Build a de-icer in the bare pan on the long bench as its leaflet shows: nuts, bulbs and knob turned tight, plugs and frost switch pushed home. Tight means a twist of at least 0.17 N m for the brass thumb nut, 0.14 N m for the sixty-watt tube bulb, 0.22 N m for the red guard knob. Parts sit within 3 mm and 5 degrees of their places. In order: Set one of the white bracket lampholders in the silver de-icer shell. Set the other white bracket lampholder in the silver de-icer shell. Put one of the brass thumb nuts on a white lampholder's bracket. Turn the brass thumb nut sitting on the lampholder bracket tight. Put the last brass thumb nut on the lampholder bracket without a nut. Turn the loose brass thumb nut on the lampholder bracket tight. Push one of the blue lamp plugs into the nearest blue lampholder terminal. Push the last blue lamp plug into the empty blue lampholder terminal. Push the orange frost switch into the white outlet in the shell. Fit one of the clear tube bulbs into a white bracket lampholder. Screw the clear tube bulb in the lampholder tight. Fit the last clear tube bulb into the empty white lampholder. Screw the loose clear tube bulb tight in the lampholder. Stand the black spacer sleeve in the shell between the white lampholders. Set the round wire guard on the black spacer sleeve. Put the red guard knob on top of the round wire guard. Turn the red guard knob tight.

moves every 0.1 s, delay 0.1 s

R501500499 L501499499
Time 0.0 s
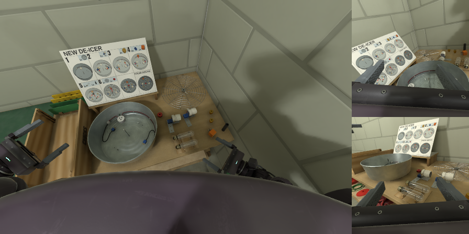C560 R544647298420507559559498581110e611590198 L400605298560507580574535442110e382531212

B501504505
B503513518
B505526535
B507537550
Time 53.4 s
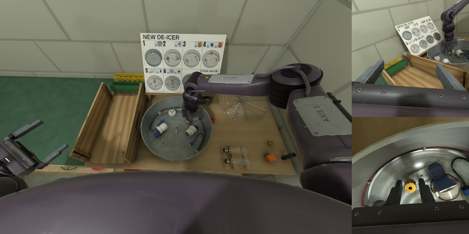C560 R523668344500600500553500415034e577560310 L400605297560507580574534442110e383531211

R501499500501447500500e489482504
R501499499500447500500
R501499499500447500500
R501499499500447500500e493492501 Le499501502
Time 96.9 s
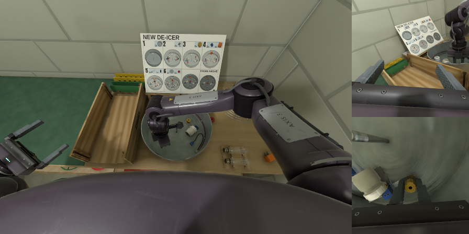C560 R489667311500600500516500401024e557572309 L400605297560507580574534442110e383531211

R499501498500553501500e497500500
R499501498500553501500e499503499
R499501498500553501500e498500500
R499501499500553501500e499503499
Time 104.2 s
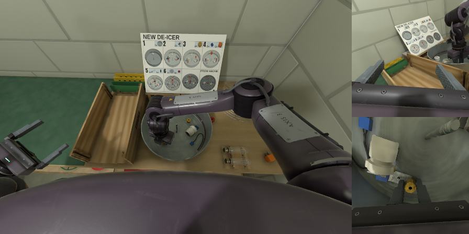C560 R489668311500600500582500442024e557572309 L401605297560507580574534442110e383531210

R500500497500553500500e498499500
R499500497500553500500e497501499
R499500497500553501500e498500500
R499500498500553501500e498500500
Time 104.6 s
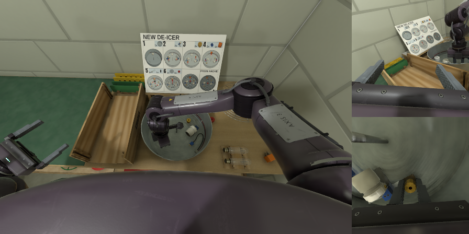C560 R489668311500600500514500401024e557572309 L401605297560507580574534442110e383531210

R499500498500553501500e498503499
R499500498500553501500e498503499
R499500498500553501500e498503499
R499500499500553501500e498500500
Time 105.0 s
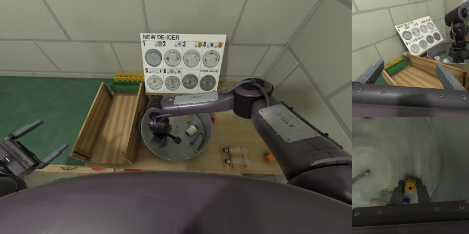C560 R489668311500600500437500422024e557573309 L401605297560507580574534442110e383531210

R499500499500553501500
R499500499500550500500e501510497
R499500499500546500500
R500500499500538501500e504526490
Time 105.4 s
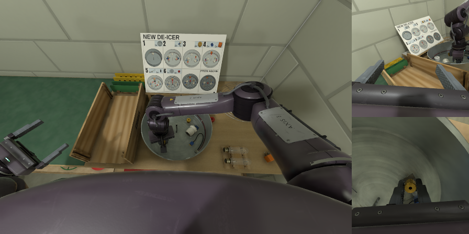C560 R488667311500600500401500488024e558576308 L401605297560507580574534442110e383531210

R500500499500520501500
R500500499500506500500
hold
hold
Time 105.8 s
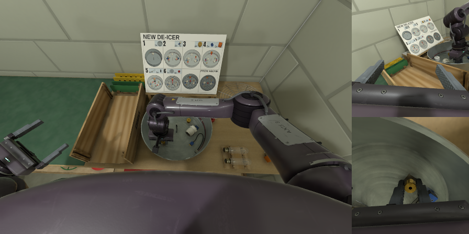C560 R488668311500600500400500507024e559581305 L401605297560507580574534442110e383531211

R500500499500500501510
hold
hold
hold
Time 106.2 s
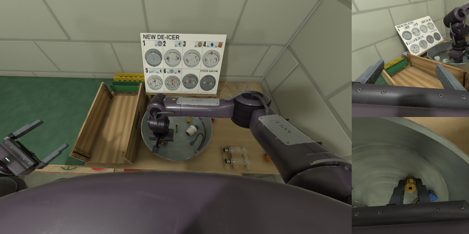C560 R488668311500600500400500507028e560581305 L401605297560507580574534442110e383531210

hold
hold
R501499499501493500500
R501499499501472500500e495485506
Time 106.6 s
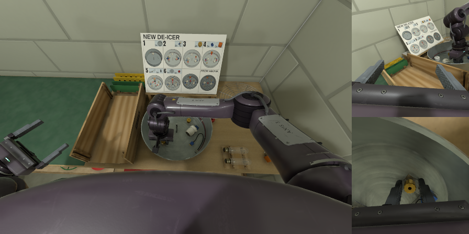C560 R488668311500600500400500502034e560581305 L401605297560507580574534442110e383531210

R501499499500454500500
R501499500500448500500
R501499499500447500500e493484505
R502499499500447500500
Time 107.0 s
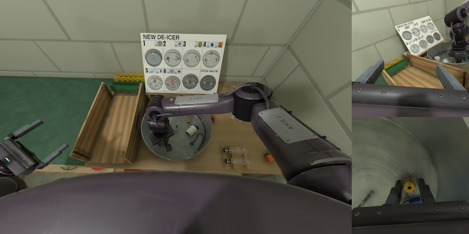C560 R488668311500600500426500433034e558573308 L401605297560507580574534442110e383531210

R501499499500447500500
R501499499500447500500e491482504
R501499499500447500500
R501499499500447500500
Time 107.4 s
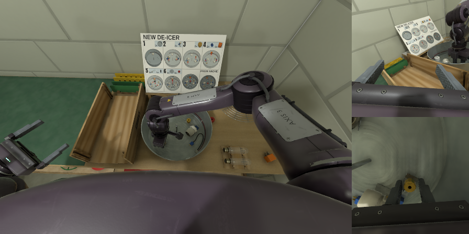C560 R489668311500600500499500400034e555566310 L401606297560507580574534442110e383531211

R500499499500447500500
R501499499500447500500
R501500499500447501500
R501500499500447501500
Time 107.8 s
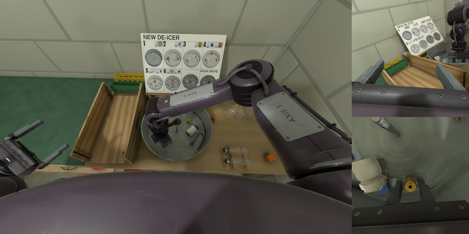C560 R488668311500600500573500431034e551559311 L401606297560507580574534442110e383531211

R502499499501447500500
R501499499501447500500
R501499499500447500500e496494499
R501499499500447500500e498501500
